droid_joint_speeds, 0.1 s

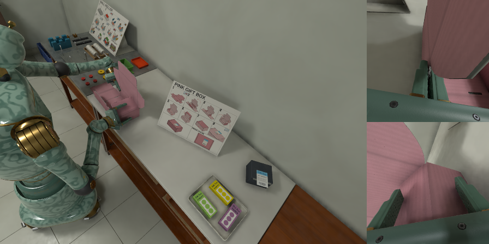R joints 16 22 -45 120 -31 -58 136, 526 -95 78, 99 13 -12, -3 -53 -85, 83. L joints 65 16 -31 38 139 -111 -60, 611 111 63, -13 -93 -35, -99 15 -2, 4. Torso joints 247. Base. Camera 122 -791 981, 53 37 -76, 71 -68 17

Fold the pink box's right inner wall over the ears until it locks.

[0.39, 0.17, -0.28, 0.15, 0.99, -0.67, -0.95, 0.36, 0.00, 0.00, 0.00, 0.01, 0.00, 0.00, 0.00, 1.00, 0.000, 0.000, 0.000, 0.00]
